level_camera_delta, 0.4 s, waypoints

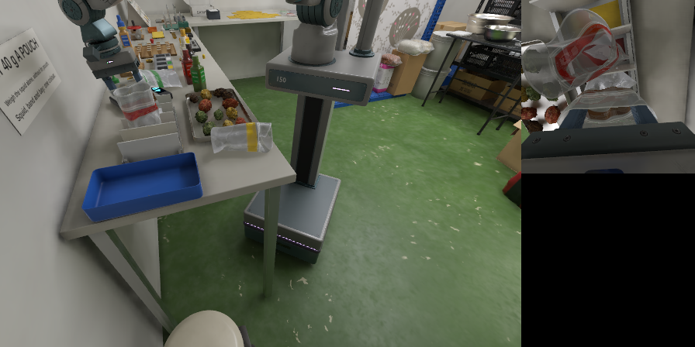R -376 293 676, 14 99 5, -96 15 -22, 63. Base. Camera 1236, 0 66 75, 100 0 0

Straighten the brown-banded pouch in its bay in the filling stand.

R523490510495495514504 B500500500
